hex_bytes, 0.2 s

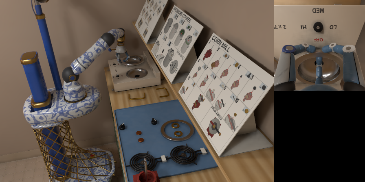R -201 948 2051, -7 100 -2, 33 4 94, 23, tips 0 -19 131, 15 8 131, -19 11 131. Base. Camera 1034, -4 52 86, 100 8 0

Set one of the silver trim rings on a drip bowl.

80180382D8118447FEF2A800800800800800800800800800800800800
